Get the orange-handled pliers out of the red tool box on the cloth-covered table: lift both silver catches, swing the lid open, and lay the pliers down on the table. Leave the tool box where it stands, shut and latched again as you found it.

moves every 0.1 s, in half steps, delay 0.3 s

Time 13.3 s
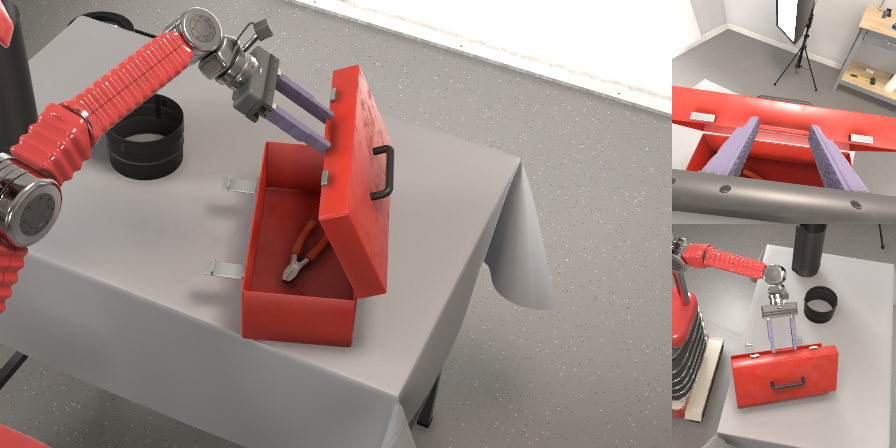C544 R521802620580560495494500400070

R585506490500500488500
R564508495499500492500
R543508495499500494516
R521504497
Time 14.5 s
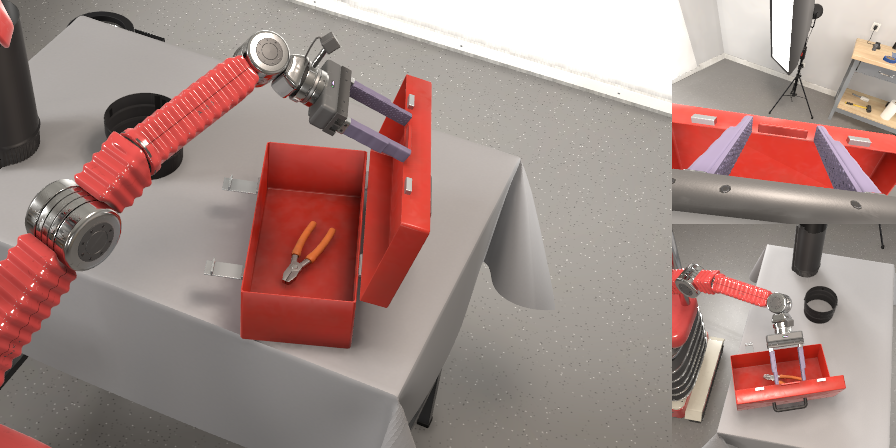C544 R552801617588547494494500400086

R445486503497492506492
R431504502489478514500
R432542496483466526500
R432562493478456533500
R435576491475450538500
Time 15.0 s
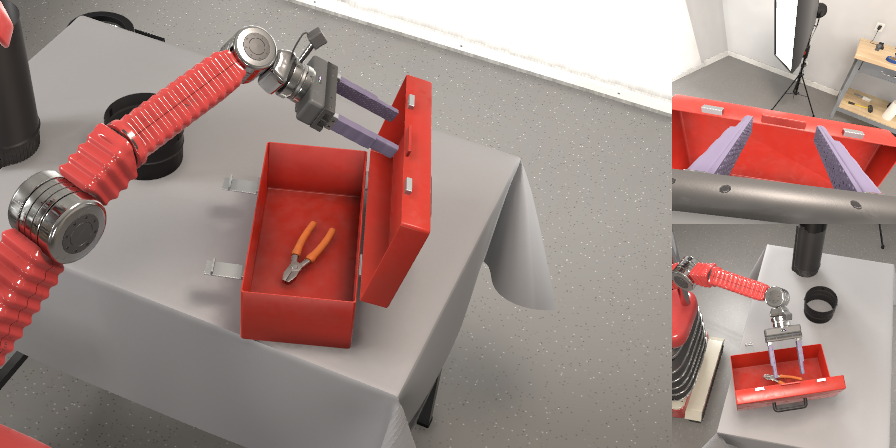C544 R544799618587550497498498400086

R437584491475446542500
R437586491475446542500
R439586492475446542500
R439586492473446542500
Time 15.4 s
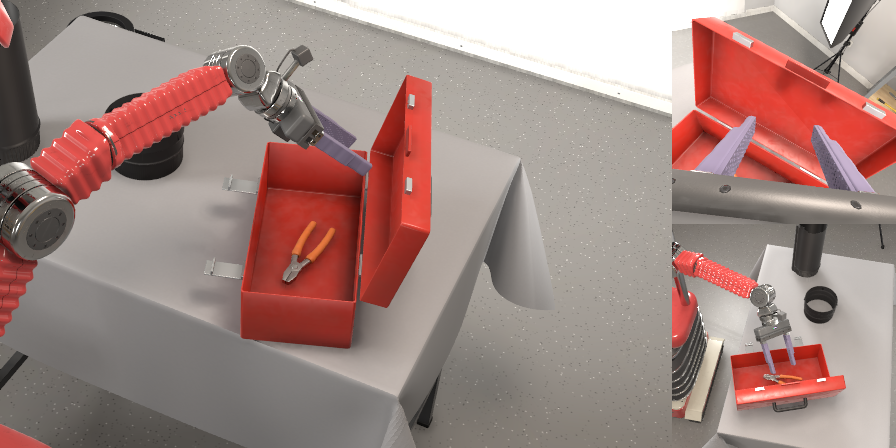C544 R530814616571569514533485407078

R439584490473446540500
R439586492475446540500
R447572491478454535500
R459556493483464528500
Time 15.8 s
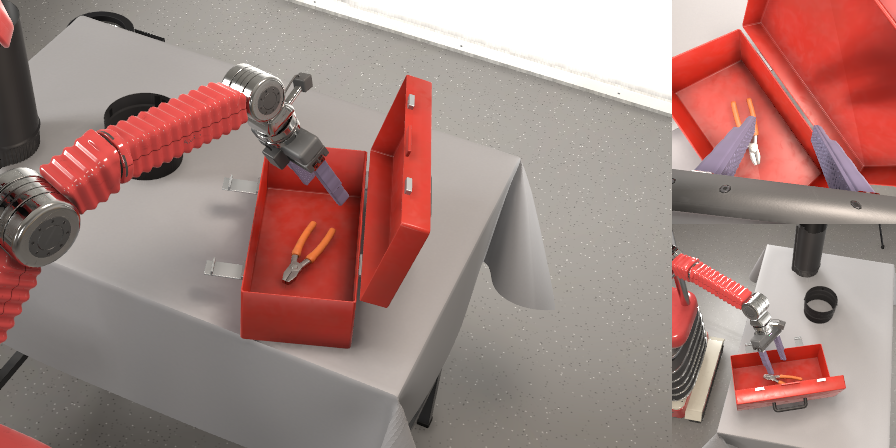C544 R517832614540589521570485431078

R474532496489478516500
R490514496
hold
R500498500
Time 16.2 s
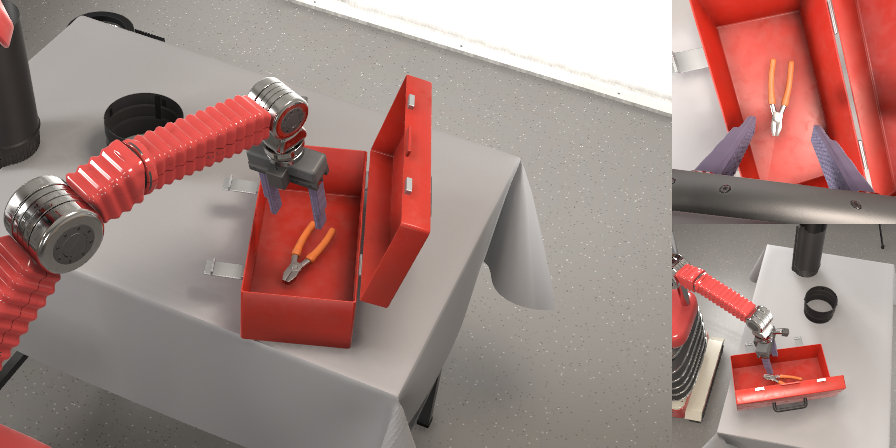C544 R507846612513598516590495457078

hold
R504514511498500502500
R512538526495500505500
R516560535493500507500
R518566538493500507500
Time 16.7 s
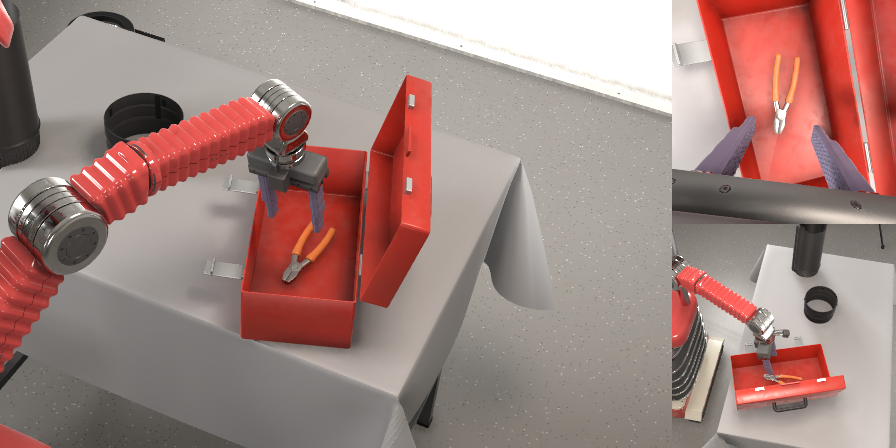C544 R506847612511598515591496459078

R518566540493500507500
R516572535495500507500
R510586524495500505500
R506588513497500504500
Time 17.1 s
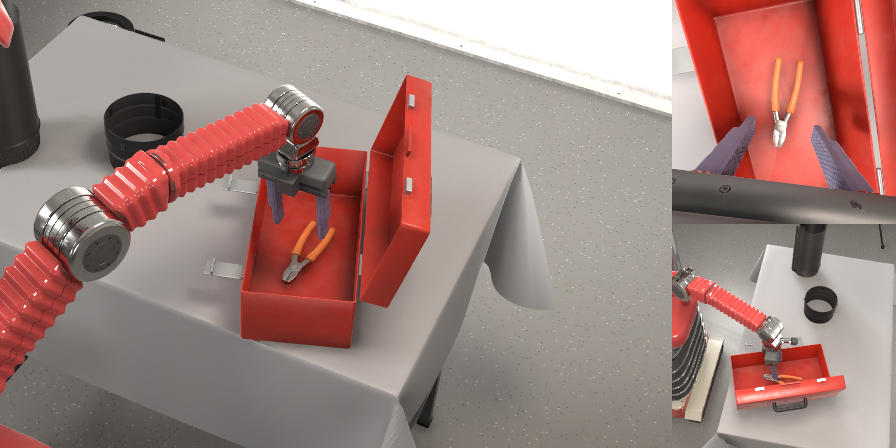C544 R509858618507599510591498459078

R503568507
R502540502500500500460
R500516500
hold
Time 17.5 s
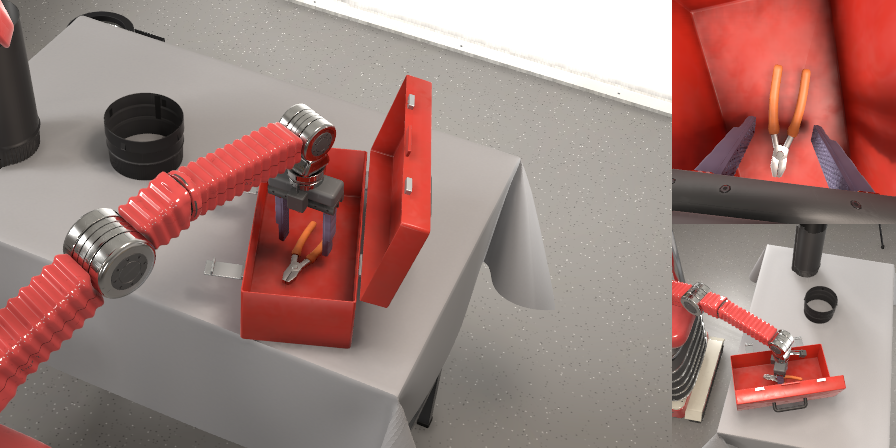C544 R511875624503600506591500459078

hold
hold
hold
hold
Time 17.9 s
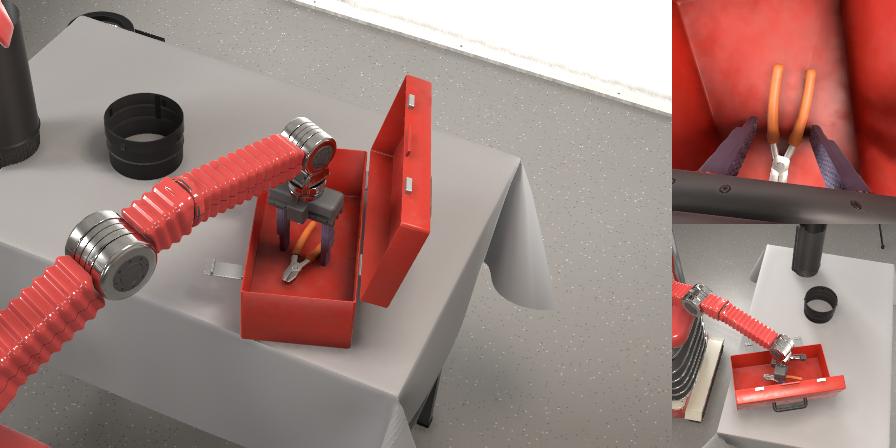C544 R511880624502600506591501459069

hold
R502492498
R502468498500500498500
R500436500
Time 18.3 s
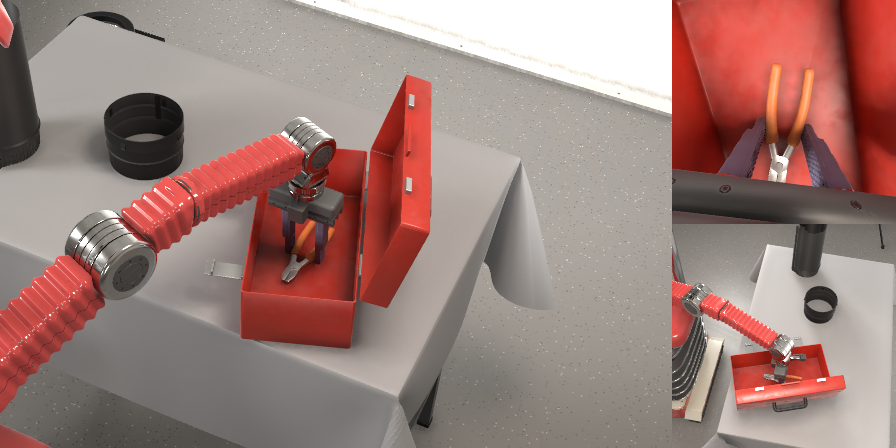C544 R511880624502600506591501459050

R500402500503500496500
R500388500505500495500
R500382500508500491500
R498396500508500491500
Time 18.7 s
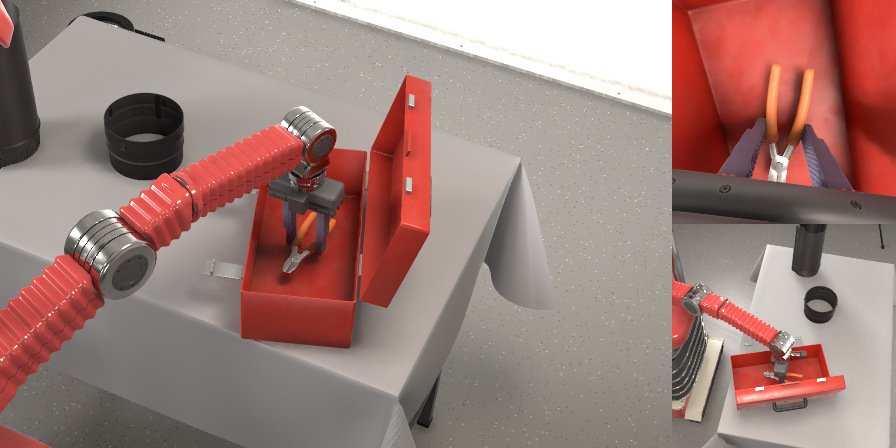C544 R511872624503600507591500459050

R498416500507502493500
R500446500505502495500
R500474500
R500490500
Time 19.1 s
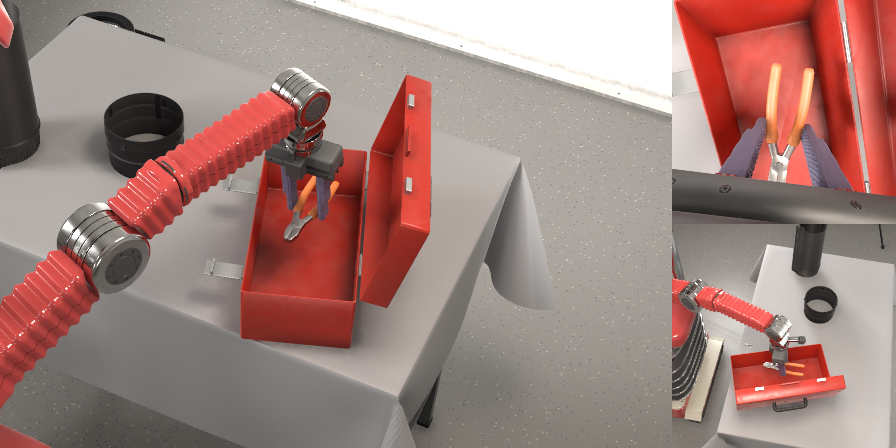C544 R511852624508599511591497459050

R500498500
hold
R496490501502498498500
R483470503503496496500
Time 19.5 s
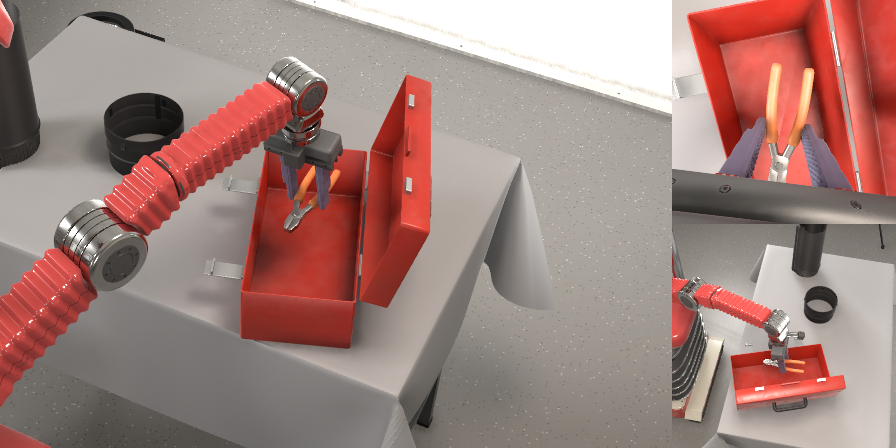C544 R512845624511599513591496458050

R462460506503492496500
R429476510500484500500
R402496514496476501500
R388510515493474503500
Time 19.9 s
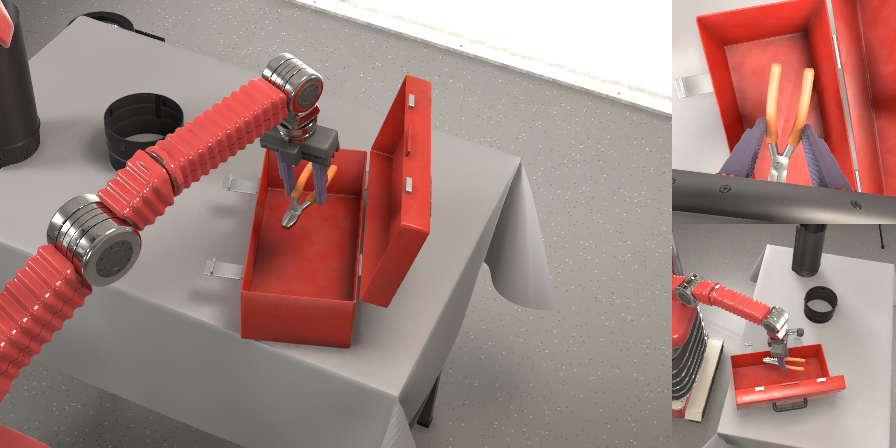C544 R509842624512598515592495460050

R386518515493472505500
R386526515495472505500
R386532515495474505500
R388540515493474505500
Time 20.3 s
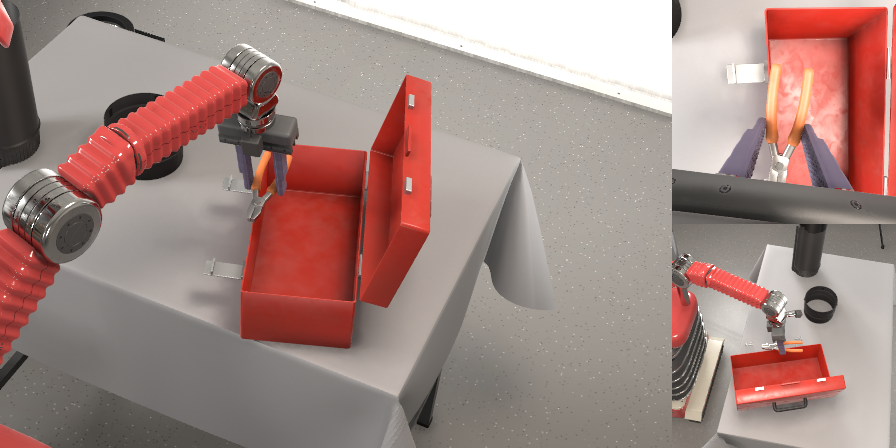C544 R489842627508599513597495476050

R394546516493474505500
R400556515495476505500
R411568511495478505500
R436586507495484503500
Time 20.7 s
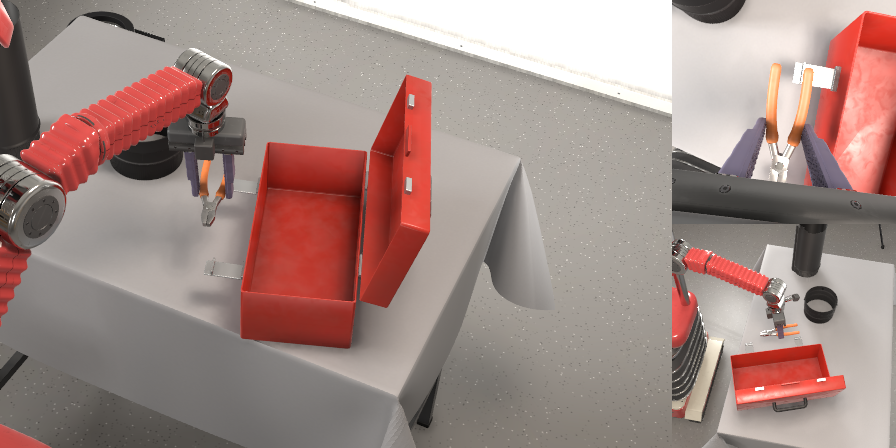C544 R465850630503599510600497496050

R462594506498492502500
R486584502
R496564501
R500544500
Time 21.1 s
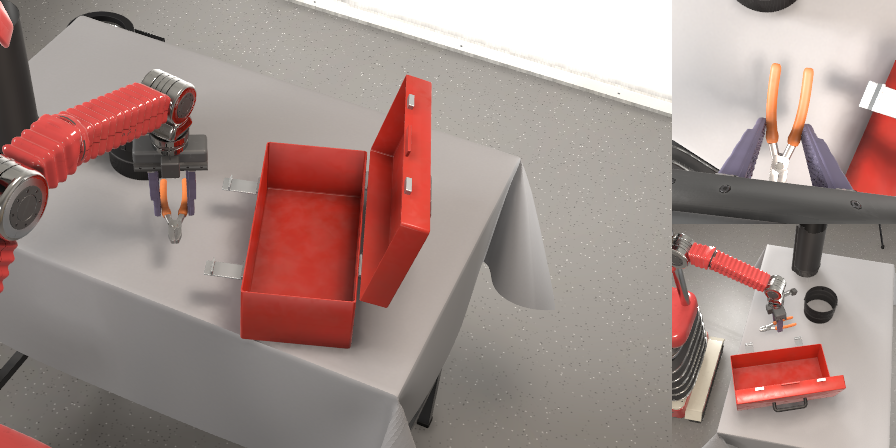C544 R449867632500600506599500510050

R500528500500500500520
R500512498
hold
hold
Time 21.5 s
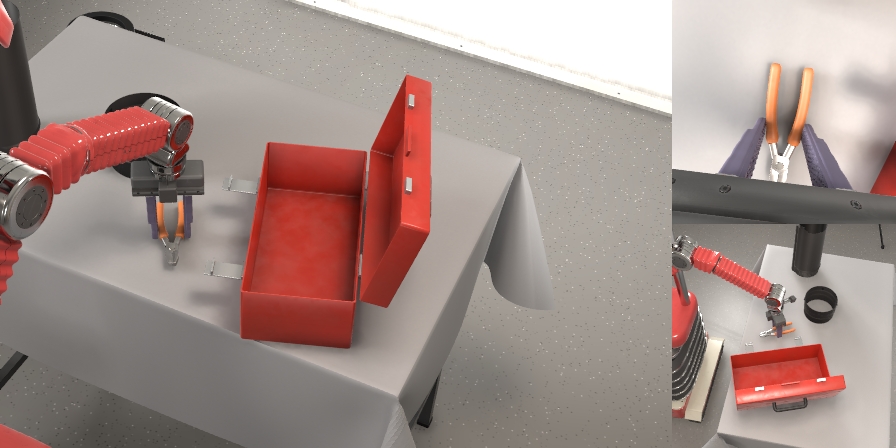C544 R447880632499600506599500511050

R500500500
hold
hold
hold
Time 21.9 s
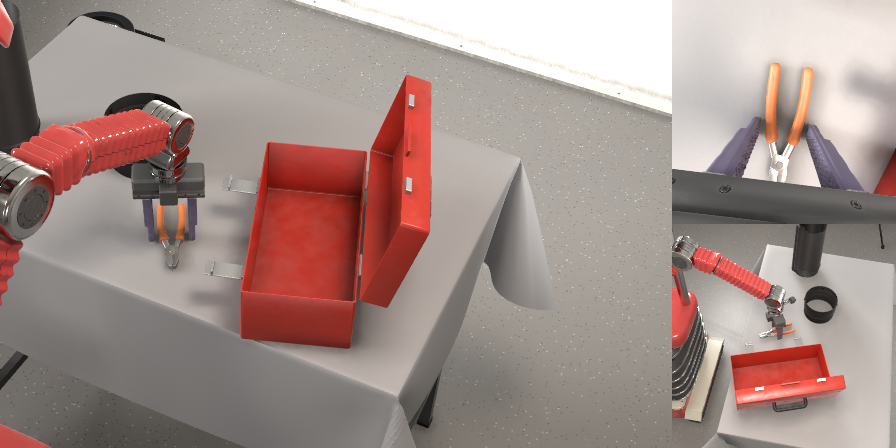C544 R448881632499600506599500511069

R502472500502500498524
R508442499505504497500
R532416493510518491500
R557408489517534485500
R575404486524546478500
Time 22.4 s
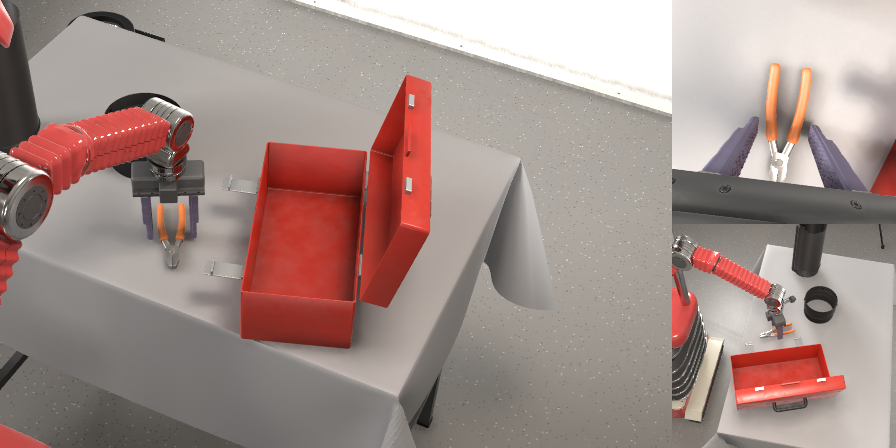C544 R448878632500600507599500510070

R584408484527550474500
R586410482527552474500
R588412485527552474500
R590414483527550474500
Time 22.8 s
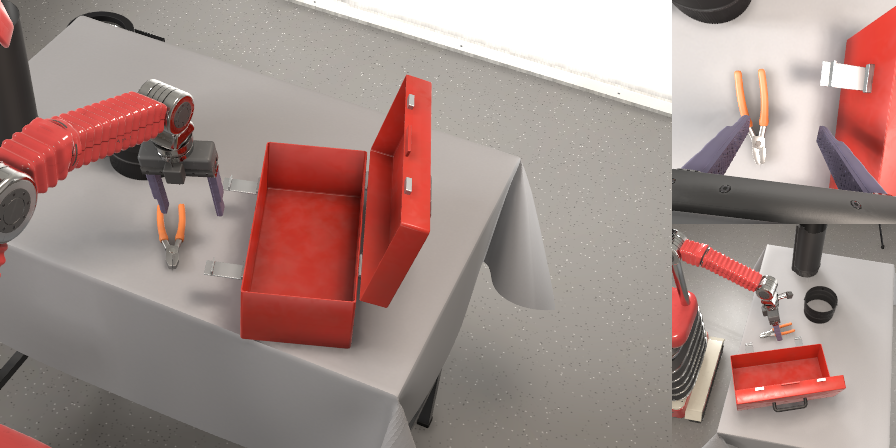C544 R461859630515597519598488483093

R592414483525550474500
R594416486525548474500
R596422486524546476500
R600426485522544475500
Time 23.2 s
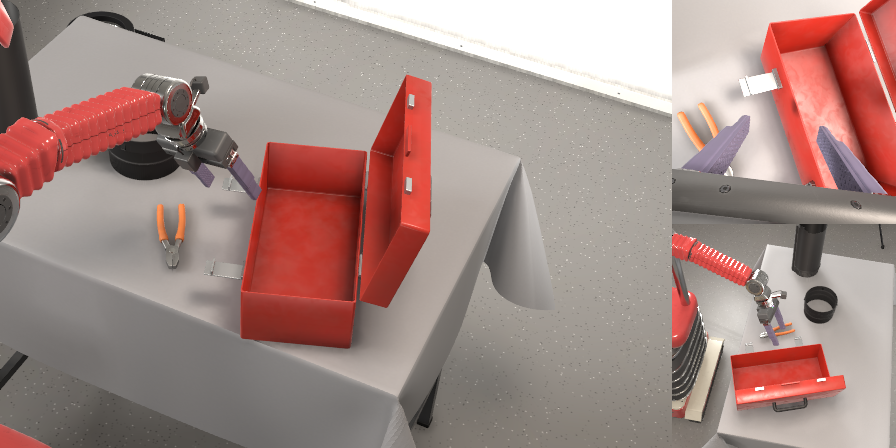C544 R480841627541587526581478446093

R604430485522544477500
R604430485522542477500
R604430485522540477500
R604430485520540477500
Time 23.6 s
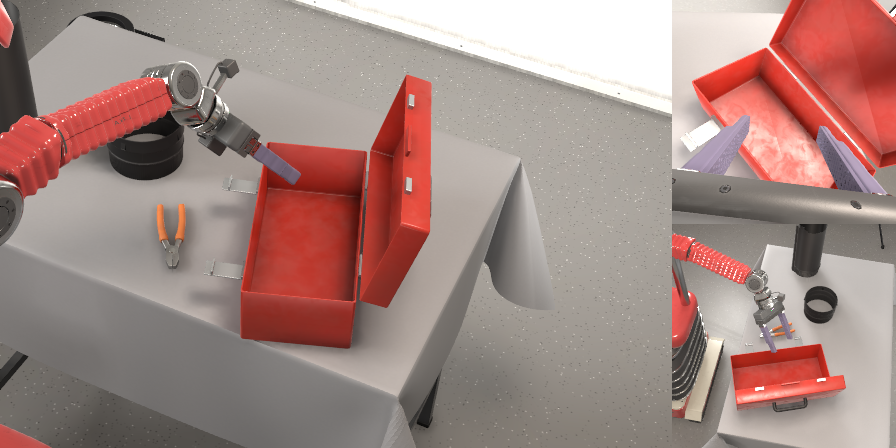C544 R501825624564574522554478419093

R604432485520540479500
R600434485520540479500
R596438484520538479500
R589456489515530482500
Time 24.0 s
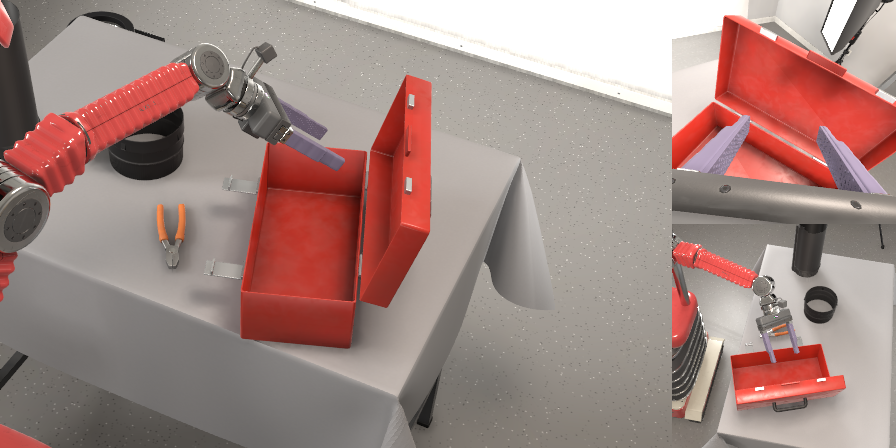C544 R523811621579560511524486404093

R583478492512522488500
R572494492508514491500
R556506495503508494500
R537510498501502496464
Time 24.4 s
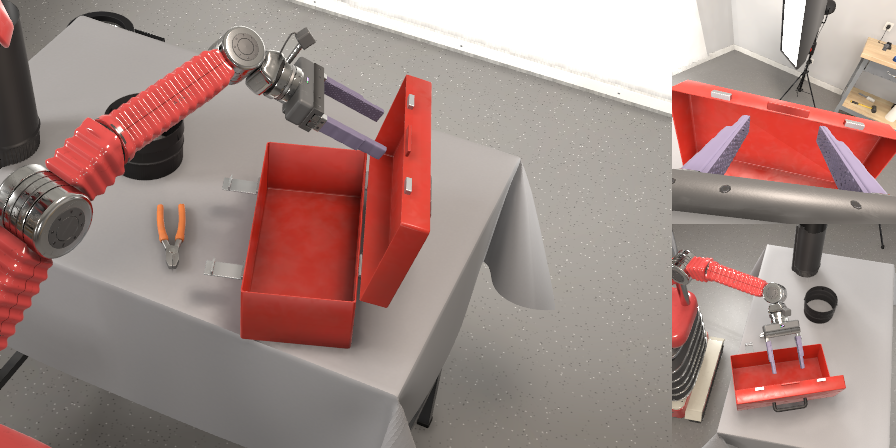C544 R543800618587550498499497400093

R518508501
hold
hold
hold
